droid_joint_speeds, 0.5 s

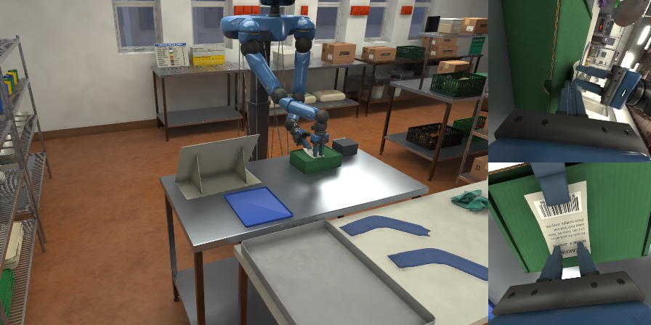R joints -11 41 47 0 -87 17, 650 -102 90, 1 0 -100, 10 99 0, 30. L joints -47 8 73 -70 -41 -9, 558 -92 94, 93 -10 -34, 34 -3 94, 0. Torso joints 829. Base. Camera 2049 -1478 927, -77 48 -42, 53 85 2

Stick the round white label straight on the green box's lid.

[0.00, 0.00, 0.00, 0.00, 0.00, 0.00, 0.68, -0.07, -0.11, 0.16, 0.04, -0.08, -0.04, 0.90, 0.000, 0.000, 0.000, 0.000]
